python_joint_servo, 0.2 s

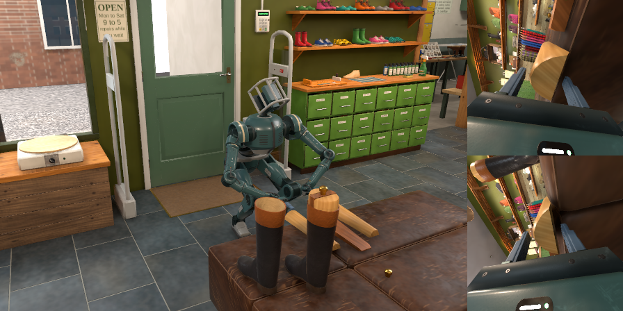R joints 39 30 -84 84 -55 -63 25, 582 -137 466, 100 0 0, 0 0 -100, 62. L joints 52 31 -101 88 -45 -72 30, 575 132 474, 100 0 -3, -3 1 -100, 74. Torso joints 34. Base. Camera 2247 -1356 1557, -84 43 -34, 45 89 0
right.servo_j([0.689, 0.522, -1.466, 1.467, -0.961, -1.105, 0.437])
right.gripper.move(0.062)
left.servo_j([0.903, 0.533, -1.768, 1.532, -0.779, -1.254, 0.518])
left.gripper.move(0.074)
torso.move(0.034)
base.move(0.000, 0.000, 0.000)

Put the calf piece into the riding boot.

right.servo_j([0.715, 0.491, -1.459, 1.395, -0.955, -1.064, 0.459])
right.gripper.move(0.059)
left.servo_j([0.919, 0.508, -1.757, 1.465, -0.766, -1.206, 0.536])
